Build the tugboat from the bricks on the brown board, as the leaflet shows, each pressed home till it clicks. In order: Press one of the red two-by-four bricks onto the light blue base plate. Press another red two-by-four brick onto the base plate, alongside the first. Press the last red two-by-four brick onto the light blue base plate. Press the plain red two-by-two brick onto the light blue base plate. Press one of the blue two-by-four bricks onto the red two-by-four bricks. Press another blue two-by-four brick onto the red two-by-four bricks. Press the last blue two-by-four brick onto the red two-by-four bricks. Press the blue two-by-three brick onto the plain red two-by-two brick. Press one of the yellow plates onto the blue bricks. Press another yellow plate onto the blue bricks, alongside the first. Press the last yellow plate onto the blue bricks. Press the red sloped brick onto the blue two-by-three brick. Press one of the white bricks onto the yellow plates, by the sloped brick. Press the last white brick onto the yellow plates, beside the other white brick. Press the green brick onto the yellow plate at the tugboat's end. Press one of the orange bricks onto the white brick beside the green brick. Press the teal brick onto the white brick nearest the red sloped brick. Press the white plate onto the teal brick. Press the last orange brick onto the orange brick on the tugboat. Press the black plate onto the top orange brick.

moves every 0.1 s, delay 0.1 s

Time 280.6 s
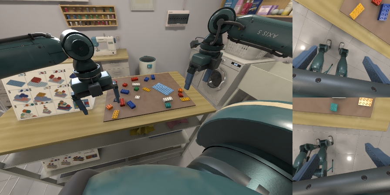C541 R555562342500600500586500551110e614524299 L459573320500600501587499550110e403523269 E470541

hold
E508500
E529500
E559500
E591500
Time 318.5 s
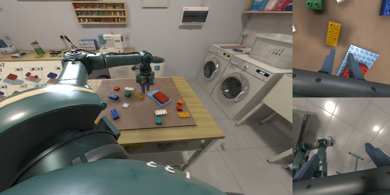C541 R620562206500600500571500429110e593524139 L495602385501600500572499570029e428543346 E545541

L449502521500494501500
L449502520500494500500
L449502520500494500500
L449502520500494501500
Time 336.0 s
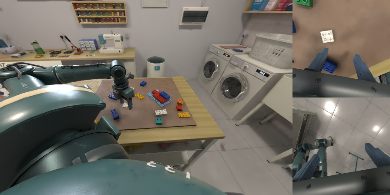C541 R620562206500600500571500429110e592524139 L470602349503600502571500430061e398545320 E545541

L470503486498518502500e483506470
L472503488499516502500
L476503489499513501500
L486502494499507501500
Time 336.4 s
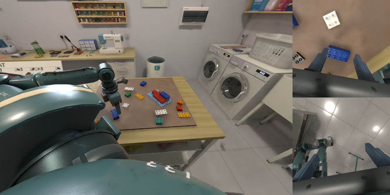C541 R620562206500600500571500429110e592524139 L458604344501600500553500415061e391547307 E545541

L495501498
hold
L500500500500500500500
hold
L500501500
L499506500
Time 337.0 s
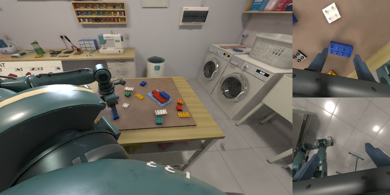C541 R620562206500600500571500429110e592524139 L457604343500600500551500414061e391546306 E545541

L498510501500501500500
L498511500
L500510500
L500507500
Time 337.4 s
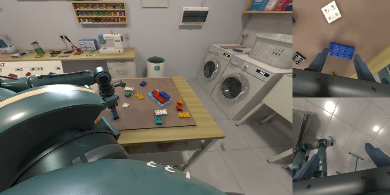C541 R620562206500600500571500429110e592524139 L456608343500600500550500414061e391546306 E545541

L500504501
L500502500
hold
hold
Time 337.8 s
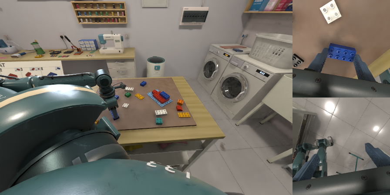C541 R620562206500600500571500429110e592524139 L456610343500600500550500414061e391546306 E545541

L500500500500500500460
L500500500500500500460
L500500500500500500460
L500500500500500500490
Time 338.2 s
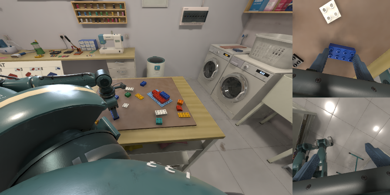C541 R620562206500600500571500429110e592524139 L456610343500600500550500414056e391546306 E545541

L500500500500500500490
L500500500500500500490
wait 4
L503487501
L508476504500499500500e504505508
L524478511
L540486517500499500500
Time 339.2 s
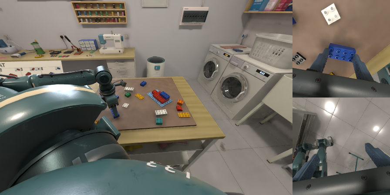C541 R620562207500600500571500429110e593524139 L459603344500600500551500414056e393547312 E545541

L548491520500498501500
L549492521
L549492521500498500500
L548493521
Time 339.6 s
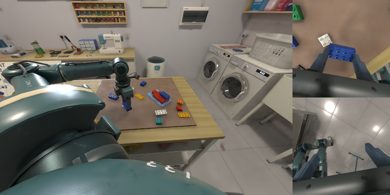C541 R620562206500600500571500429110e592524139 L479599353499600500553500415056e409544333 E545541

L549493521501499499500
L549493521501498499500
L549492521e547491526
L548492521500499500500e547489522
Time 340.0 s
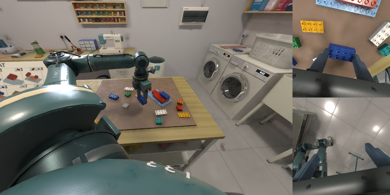C541 R620562206500600500571500429110e592524139 L501596361500600500555500416056e429541347 E545541

L548492521501499500500
L546494520501498500500
L536501515
L523509510
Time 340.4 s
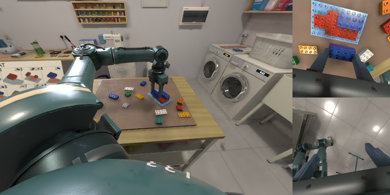C541 R620562206500600500571500429110e592524139 L521593369499600500557500418056e449538353 E545541

L511508505
L503503502
hold
hold
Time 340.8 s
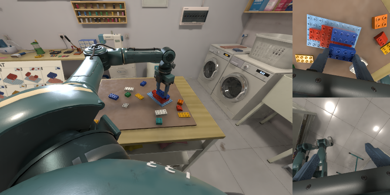C541 R620562206500600500571500429110e592524139 L525595371500600500557500418056e452539354 E545541

L499505500
L499509500500499499500
L500512501
L501511501500500500500
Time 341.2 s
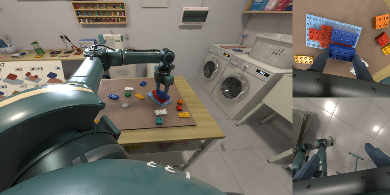C541 R620562206500600500571500429110e592524139 L525598371501600500558500418056e451540354 E545541

L501509501
L501507501
L500505500
L500504500
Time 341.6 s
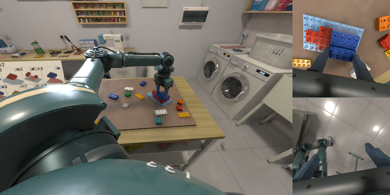C541 R620562206500600500571500429110e593524139 L525602372500600500557500418056e452541354 E545541

L500503500
hold
hold
L500507500
L500512500
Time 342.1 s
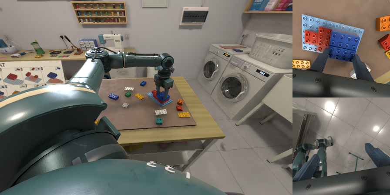C541 R620562207500600500571500429110e593524139 L525602372501600500557500418056e452542354 E545541

L499516500
L499519500
L499517500
L499516500
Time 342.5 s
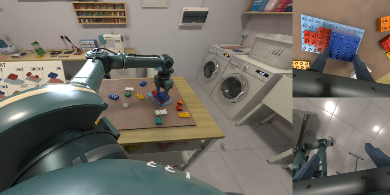C541 R620562207500600500571500429110e593524139 L526603373501600501557500418057e452542355 E545541

L499509500
L499502500
L500501500
hold
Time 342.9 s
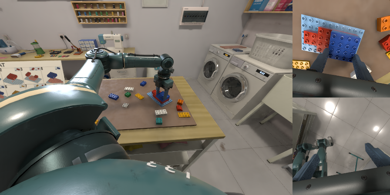C541 R620562207500600500571500429110e593524139 L525603372501600500557500418056e452542354 E545541

hold
hold
L500501500499500500510
L500501500499500500508
hold
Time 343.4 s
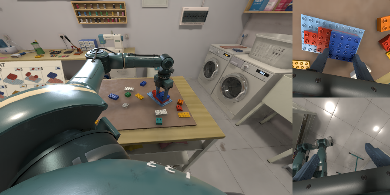C541 R620562207500600500571500429110e593524139 L526603372501600500557499418065e452542354 E545541

hold
L499499500
L495489501500498500500e495494499
L488479502500496500500e489491498
L471484503500493500500e473493494
